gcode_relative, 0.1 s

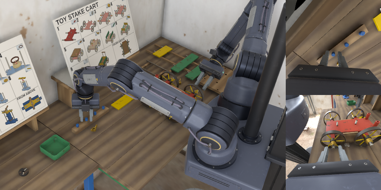R 265 -296 880, 18 82 -54, 98 -21 0, 33. L 623 121 837, 0 1 -100, -84 -55 0, 28. Base. Camera -79 1102 1967, 32 -70 -64, -89 -46 6

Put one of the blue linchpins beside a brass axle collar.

T2 G91 G1 X0.0 Y0.0 Z0.0 A-0.1 B-0.1 C0.0 S0.4
